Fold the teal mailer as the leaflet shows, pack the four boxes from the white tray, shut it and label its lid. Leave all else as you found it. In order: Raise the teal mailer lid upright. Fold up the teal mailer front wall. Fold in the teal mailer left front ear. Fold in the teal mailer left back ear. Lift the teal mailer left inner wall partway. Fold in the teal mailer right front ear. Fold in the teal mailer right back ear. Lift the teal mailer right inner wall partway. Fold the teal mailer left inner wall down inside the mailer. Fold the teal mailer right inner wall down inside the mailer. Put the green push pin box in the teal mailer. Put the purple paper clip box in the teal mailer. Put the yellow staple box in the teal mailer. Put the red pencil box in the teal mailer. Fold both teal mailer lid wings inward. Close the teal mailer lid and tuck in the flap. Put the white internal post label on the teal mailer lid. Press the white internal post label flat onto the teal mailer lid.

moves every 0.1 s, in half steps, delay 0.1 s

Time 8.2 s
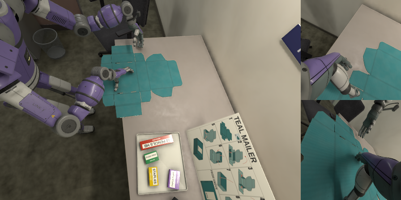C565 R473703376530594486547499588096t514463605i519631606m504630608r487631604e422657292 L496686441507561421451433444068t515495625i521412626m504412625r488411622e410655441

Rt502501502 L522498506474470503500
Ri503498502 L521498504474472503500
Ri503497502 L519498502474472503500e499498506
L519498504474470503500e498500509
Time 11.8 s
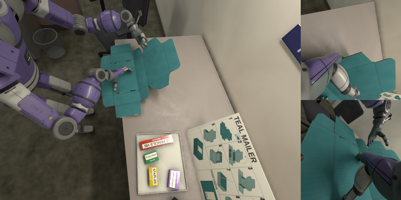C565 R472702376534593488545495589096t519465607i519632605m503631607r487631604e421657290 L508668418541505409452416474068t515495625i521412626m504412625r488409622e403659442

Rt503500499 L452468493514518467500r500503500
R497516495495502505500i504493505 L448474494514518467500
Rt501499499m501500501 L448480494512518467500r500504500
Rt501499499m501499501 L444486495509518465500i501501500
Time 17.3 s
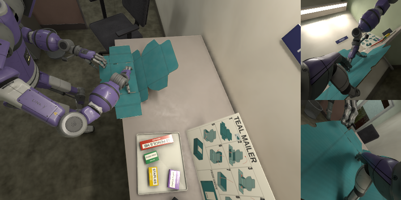C565 R482703376534594505489498599096t514463605i520631606m504630608r487631604e436641288 L435694397559579481425562525068t515495625i521412625m504412625r488411621e318659426

L504534489500496500500
Ri504496503 L518534490
L539516500
Rt504503504 L540486508
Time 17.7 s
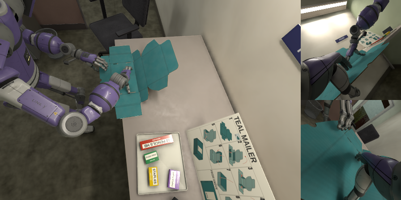C565 R482703376534594505489498599096t515463605i521631606m504630608r487631604e436641288 L438700396559579482425562523068t515495625i521412625m504412625r488411621e322662425

L526456507
L517440503
Rt504504504i503495504 L521436504t499497500e510510467
L530440506t499495500e524516487
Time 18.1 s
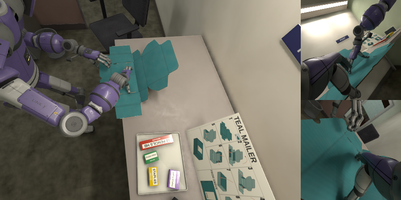C565 R483703376534594505490498599096t515463606i521631606m504630608r487631604e436641288 L443689397559579482425562523072t516499624i521412625m504412625r488411621e324664418

Rt504504503 L540446508t499494500e540522506
Ri504495504 L549458511t499493500e553526520
L557470511t499492500e564526532
L564484512t499490500e569524541
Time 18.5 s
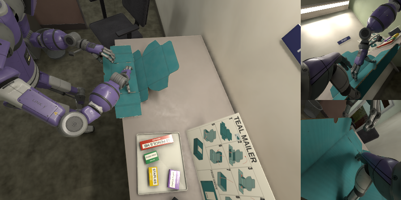C565 R483703377534594505490498599096t515463605i520630607m504630608r487631604e436641288 L452680399559579482425562523073t515500624i521412625m504412625r488411621e334669422

L567496511t499489500e572520543
L566512511t499488500e566516532
Ri506495504 L559526511e557512519
Ri507495503 L542526508t500489501e539508511
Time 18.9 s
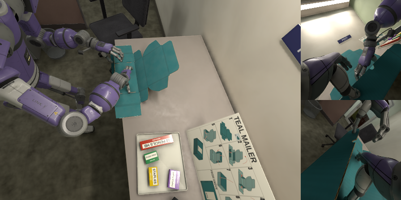C565 R483703377534594505490498599096t515463605i519630607m504630608r487631604e436641288 L465682401559579482425561523070t515497624i521412625m504412625r488411621e347672428

L524516505t500489501e520504506
Le505500503
Rt503504504i507495503 Lt499492500
Ri508495504 Lt498493500
L494498501500496500500t498500501i500494500m500494500r500494500e489498496
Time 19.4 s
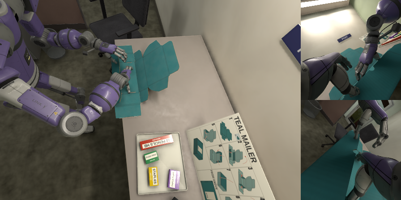C565 R483703377534594505490498600096t515463605i520630607m504630608r487631604e436642288 L467683402559579482424561523065t516492625i521412625m504412625r488411621e349673429

L478484504500490502500t498508501i500489500m500488500r500489500e475496487
Ri508495503 L465478511500486502500t498516499i500486499m500484500r500485500e460494486
L457482519500486502500t498519497i500489499m500488500r500491500e453490489
L460494526500486502500t498517496r500494500e454488493
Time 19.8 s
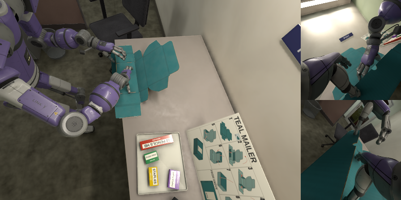C565 R483703376534594505491498600096t515463606i521630607m504630608r487631604e436642288 L462679403559580486422560517090t515503625i522398625m504398626r488397621e342671426

L467506531501488504500t498511496r500497500e458486494
L474518534501488504500t500505498e463486497
Ri506495504 L477524537500490502500t501498501e465486501
L477528539500490502500t501495502e468486502
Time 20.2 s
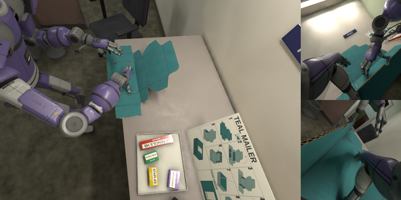C565 R483703377534594505490498600096t515463606i522630607m504630608r487631604e436641288 L455680409558581491420559511096t514517621i521396625m504394626r488393621e336669425

Rt504504503 L479528539500490502500
Ri505495504 L486520529500492502500
L493510516
hold
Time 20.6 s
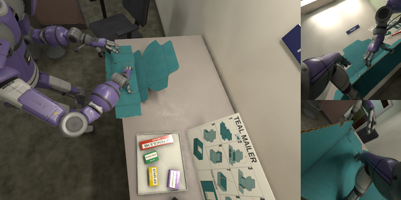C565 R483703377534594506490497599096t515463605i522630607m504630608r487631604e436641288 L451685417558582495419558506096t515512623i521396625m504394626r488393621e330666426

L502502500
Ri504495503
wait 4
Rt503505503i504495503
hold
hold
hold
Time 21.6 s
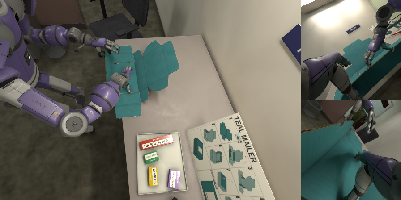C565 R483703376534594506490498599096t515463605i521630607m504630608r487631604e436641288 L451685417557582496418558505096t515512623i521396625m504394626r488393621e330666426

Rt503504503i504495504
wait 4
Rt503503503i503495504
hold
hold
Rt504503503
hold
hold
hold
Ri504495503
L502502502
L511510516
L525520534500504500500
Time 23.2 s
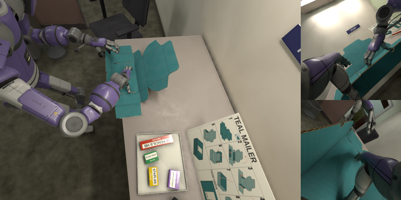C565 R483703377534594506489498599096t515463605i521630607m504630608r487631604e436641288 L451686418557582496418558505096t515512623i521396625m504394626r488393621e331666427

L540516537500502502500
L550502527501498506500
L559494511502496508500
L563492500500494508500
